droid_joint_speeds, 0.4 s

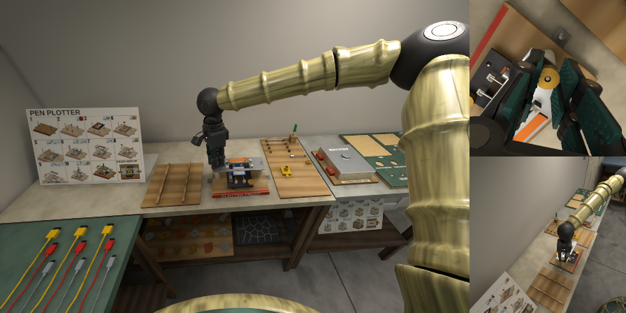R joints 121 23 64 108 -65 -71 -41, 657 40 108, 0 0 -100, 91 41 0, 20. Torso joints 530. Base. Head -3 39. Camera 136 -5 550, 78 -4 -63, -5 -100 0

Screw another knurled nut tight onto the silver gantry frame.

[0.23, -0.12, -0.28, 0.00, 0.22, 0.23, 1.87, 1.00, 0.001, 0.000, 0.000, 0.000, 0.00, 0.00]
